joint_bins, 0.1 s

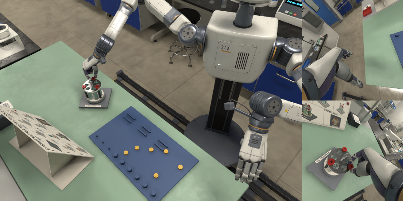R joints 43 123 -70 110 66 -44 73, 297 -685 124, -1 0 -100, 49 -87 0, 0, tips 5 38 125, 26 57 125, 7 44 69, -10 41 63, -22 41 56. L joints 80 30 -60 100 51 -98 56, 608 112 230, 0 0 -100, -100 0 0, 96, tips 15 12 123, 21 -106 124, 4 -106 125, -13 -107 122, -28 -104 102. Torso joints 630. Base. Camera 1084 14 1008, -61 -28 -74, -37 93 -6

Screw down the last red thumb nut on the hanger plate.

128 128 128 128 128 128 128 0 129 129 127 128 128 128 128 128 128 128 128 128 128 128 128 128 128 128 128 128 128 128 255 128 128 128 128 128 128 128 128 128 128 128 128 128 128 128 128 128 128 128
